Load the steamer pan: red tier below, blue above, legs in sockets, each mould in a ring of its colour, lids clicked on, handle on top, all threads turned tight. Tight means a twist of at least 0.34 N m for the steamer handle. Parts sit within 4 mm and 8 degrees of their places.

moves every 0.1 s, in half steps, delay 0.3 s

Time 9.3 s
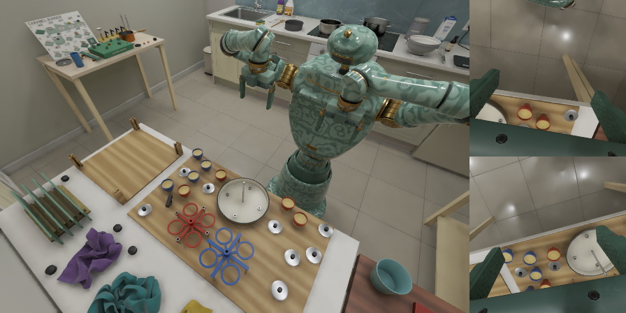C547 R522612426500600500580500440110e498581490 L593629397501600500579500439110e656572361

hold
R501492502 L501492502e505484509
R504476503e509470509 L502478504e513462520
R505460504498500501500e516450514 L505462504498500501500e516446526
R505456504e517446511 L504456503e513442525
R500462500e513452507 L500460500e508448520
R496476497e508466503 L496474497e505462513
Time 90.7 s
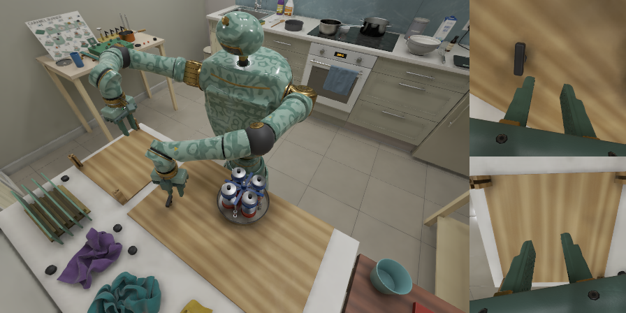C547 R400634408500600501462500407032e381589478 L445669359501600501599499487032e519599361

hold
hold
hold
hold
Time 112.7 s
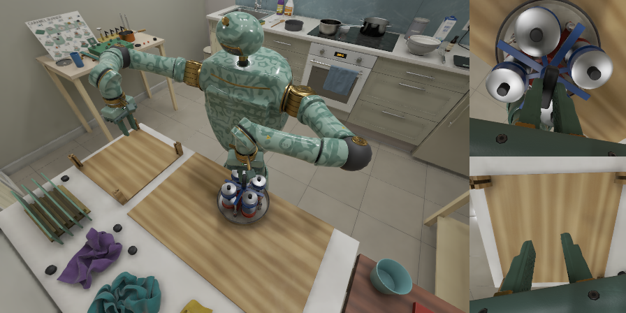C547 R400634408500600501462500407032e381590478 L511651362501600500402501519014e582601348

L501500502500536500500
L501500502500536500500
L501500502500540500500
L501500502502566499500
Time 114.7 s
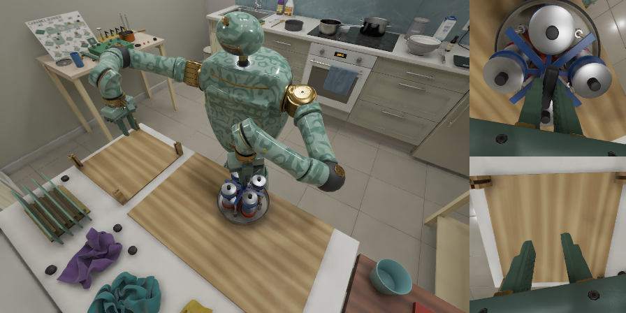C547 R400634408500600501462500407032e381590478 L511651362500600500599500517014e575627349

L501500502500500500514
hold
hold
L501498502500492500500
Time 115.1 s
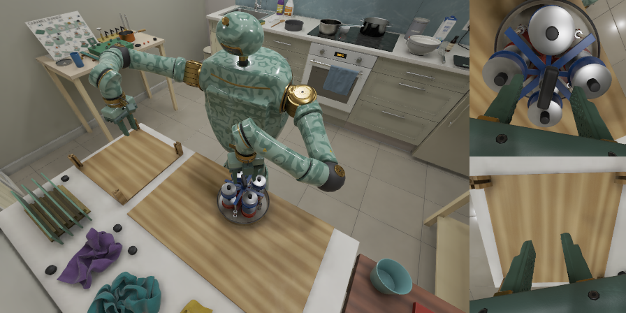C547 R400634408500600501462500407032e381590478 L511651362500600500598500517063e575627349

L503498501500454500500
L502500499500412500500
L500500500500394500500
L500498500500392500500
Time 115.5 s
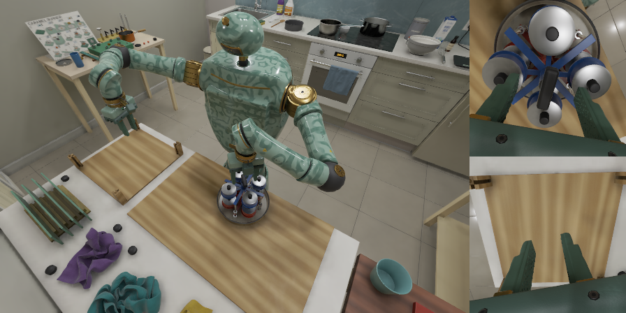C547 R400634408500600501462500407032e381590478 L511651362500600500598500520067e575627349

L500498500498392501500
L501498502498392501500
L501498502500392500500
L500498500500392500500
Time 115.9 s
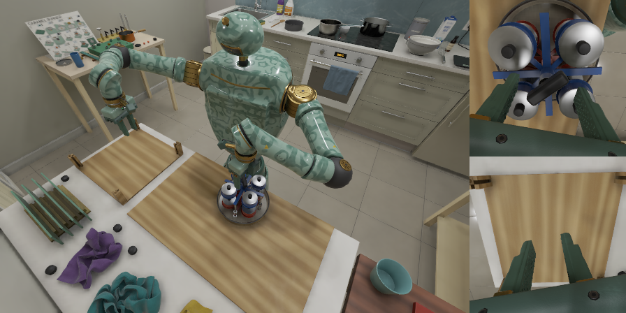C547 R400634408500600501462500407032e381590478 L511651362501600501558499581067e578620348

L500498500500394500500
L501498502498392501500
L501500502498392501500
L501500502501392502500
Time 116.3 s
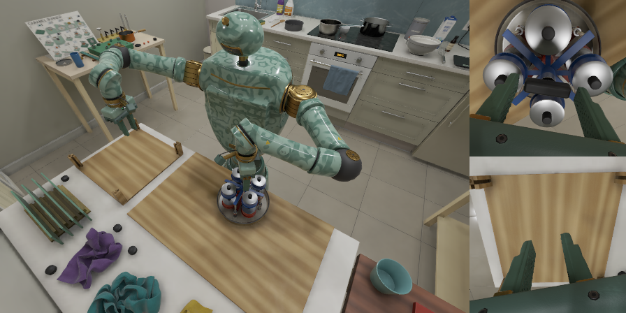C547 R400634408500600501462500407032e381590478 L511651362501600501478500598067e580611348

L500498500500392500500
L500498500500392500500
L500498500500392500500
L503498501500392500500
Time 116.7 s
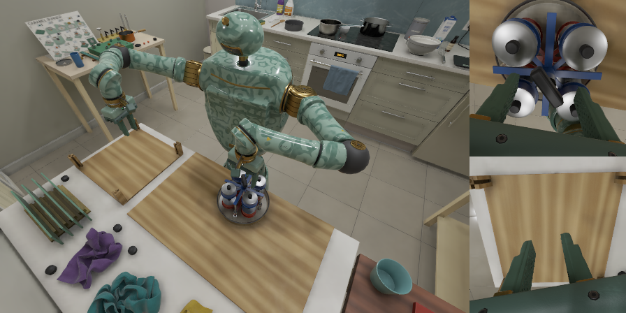C547 R400634408500600501462500407032e381590478 L511651362500600501413500549067e582603348

L501498502500392500500
L500500500500392500500e502482504
L500500500500392500500
L501498502500392500500
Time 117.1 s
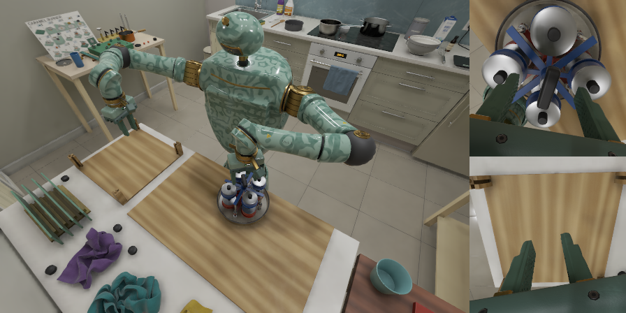C547 R400634408500600501462500407032e381590478 L511651362500600501405501468067e582595349

L501498502500392500500
L500498500500392500500
L500498500500392500500
L500498500500392500500
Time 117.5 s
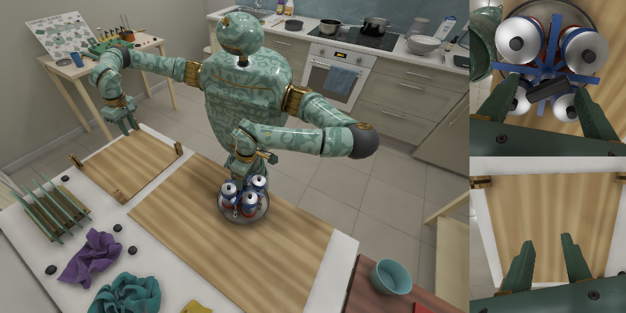C547 R400634408500600501462500407032e381590478 L511651362500600500460501408067e582590351

L501500502500392500500
L501498502500392500500
L501498502500392500500
L500498500501390502477
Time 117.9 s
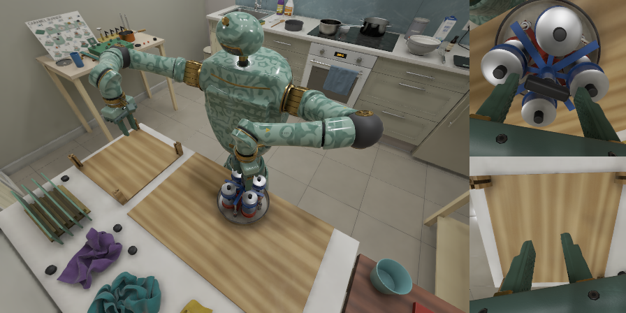C547 R400634408500600501462500407032e381590478 L511651362501600500541500409067e582582353

L500498500501392502500
L500498500500400500500
L501500502500438500500
L501500502500478500500
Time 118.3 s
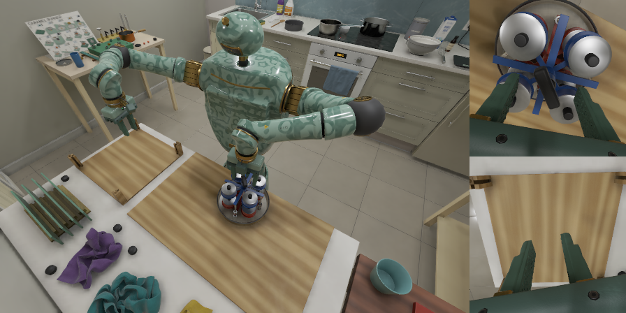C547 R400634408500600501462500407032e381590478 L511651362500600500595500469057e580574356

hold
L500498500500502500460
L500498500500502500460
L501498502500500500475
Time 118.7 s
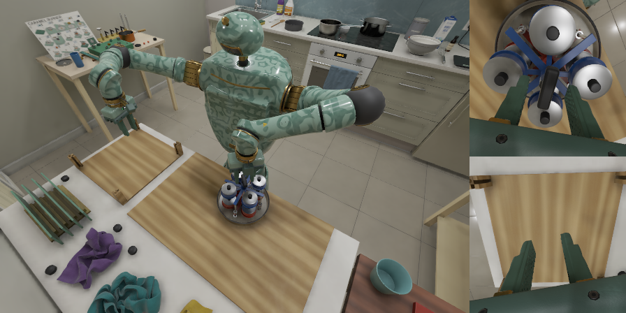C547 R400634408500600501462500407032e381590478 L511651362501600500598499518044e579569359

hold
hold
hold
hold
hold
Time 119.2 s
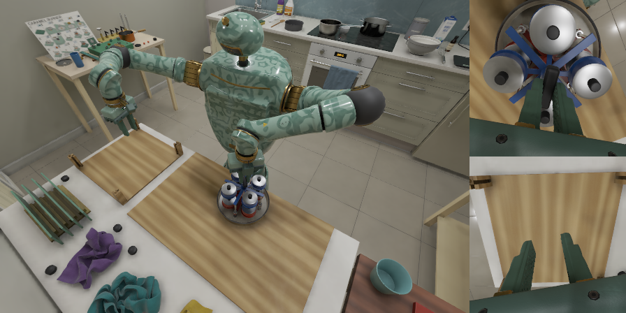C547 R400634408500600501462500407032e381590478 L511651362501600500598499518014e579569359

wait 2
L501498502500546500500
L501498502500594500500
L502498504500608500500
R501498502 L502498504500610500500
L502498504500610500500
L502500504500608500500
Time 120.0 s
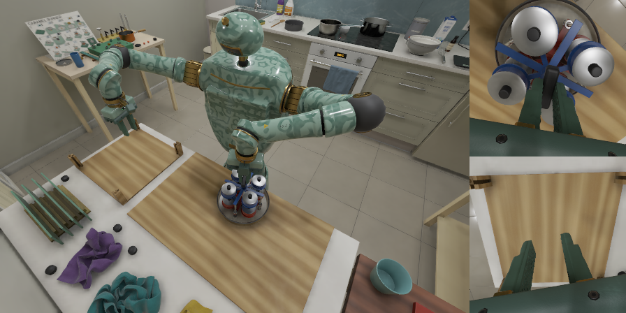C547 R400635408500600501462500407032e381590478 L511651362501600500596500473014e580573357

L502500504500608500500
L504500503500608500500
L504500503500610500500
L504500503500604500500
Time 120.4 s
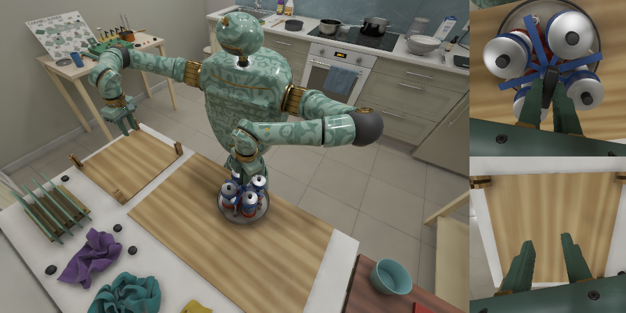C547 R400634408500600501462500407032e381590478 L511651362500600500544500410014e582581353

L503500501500578500500
L503500501500552500500
L503500501500538500500
L503500501500534500500
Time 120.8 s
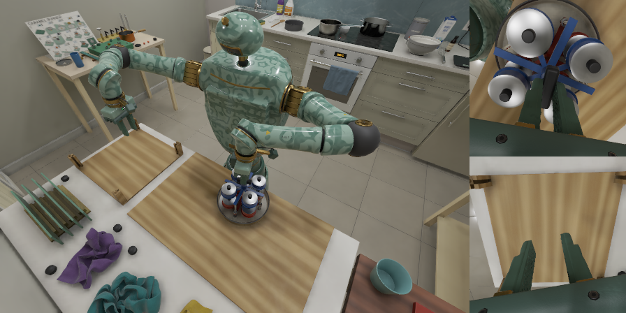C547 R400634408500600501462500407032e381590478 L511651362500600501467501405014e582589351

L503500501500534500500
L503500501500542500500
L503500501500568500500
L503500501500594500500
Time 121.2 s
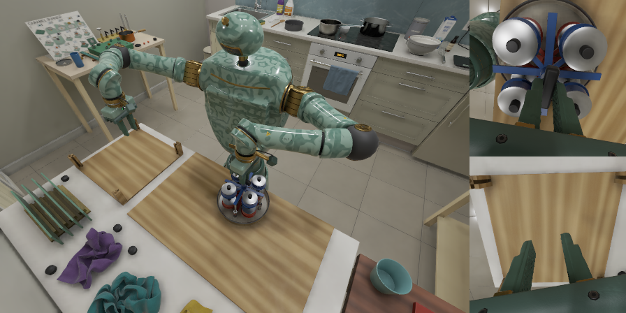C547 R400634408500600501462500407032e381590478 L511651362500600501440501420014e582592350

L503500501500606500500
L503500501500610500500
L503500501500608500500
L501500502500490500500
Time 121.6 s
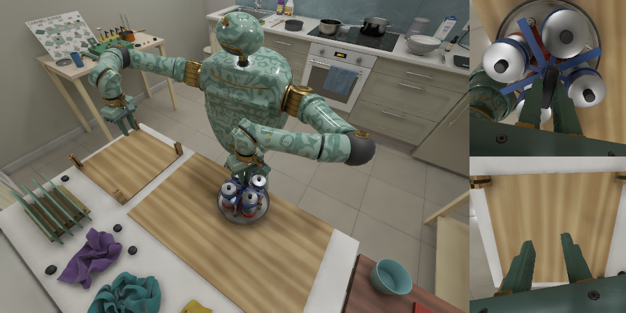C547 R400634408500600501462500407032e381590478 L511651362501600501406501466014e582596349

hold
hold
hold
hold
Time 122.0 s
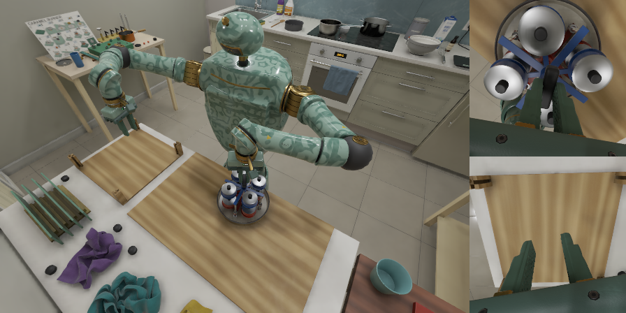C547 R400634408500600501462500407032e381590478 L511651362500600500400500495014e582600349

L503500501500522500500
L503500501500544500500
L503500501500534500500
L501500502500514500500
hold
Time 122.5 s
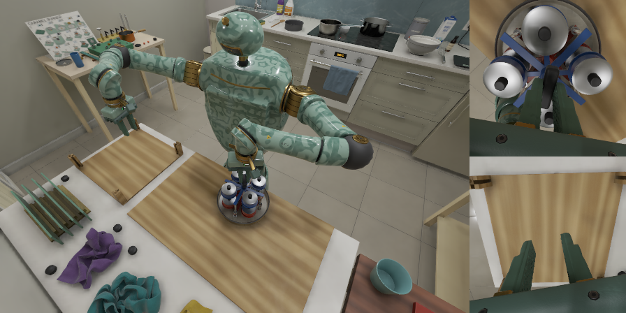C547 R400634408500600501462500407032e381590478 L511651362500600501400500499014e582600349

hold
L501500502500504500519
hold
hold
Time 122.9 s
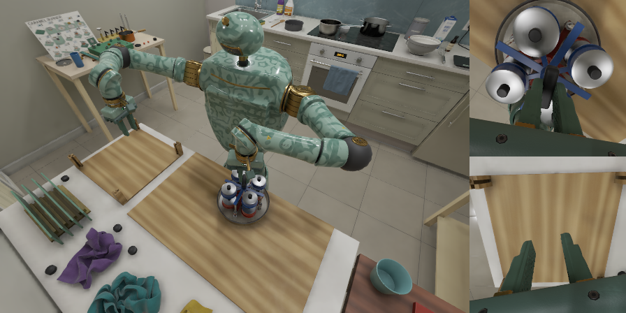C547 R400634408500600501462500407032e381590478 L511651362500600501401500512014e582601348

hold
L500496500
L500484500
L501468502
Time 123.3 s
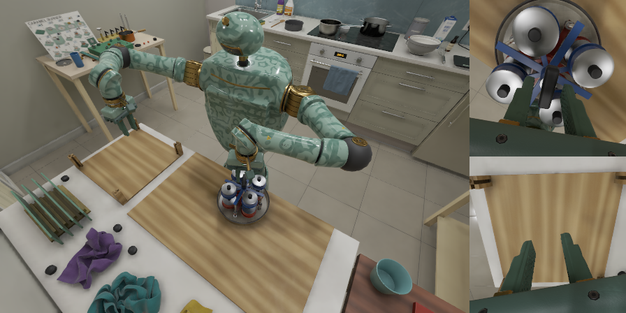C547 R400634408500600501462500407032e381590478 L511651362500600501401500514033e582601348

L501444502
L501424502
L501414502
L500416500498500501500
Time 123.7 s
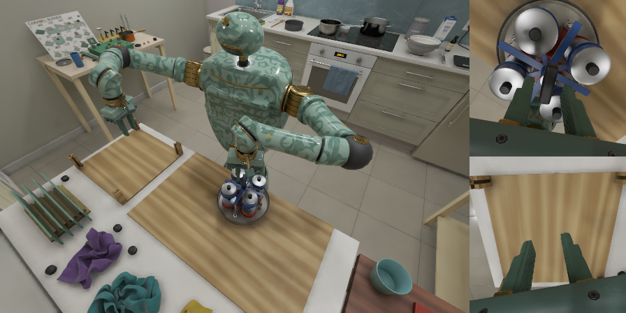C547 R400634408500600501462500407032e381590478 L511648362500600500401500514033e582599349

L500438500
L501462502
L501482502
hold
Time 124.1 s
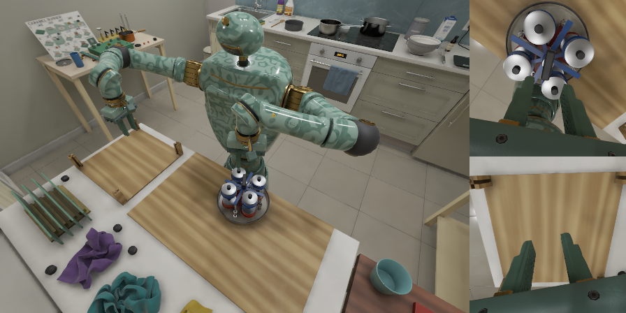C547 R400634408500600501462500407032e381590478 L511630362500600500401500514033e582587351

hold
hold
hold
L500500500
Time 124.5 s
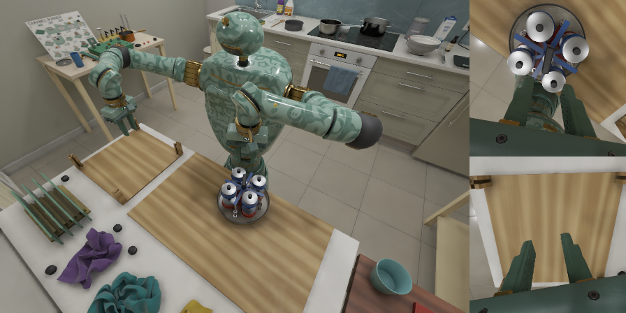C547 R400634408500600501462500407032e381590478 L511625362500600500401500514033e582584352

hold
hold
hold
hold
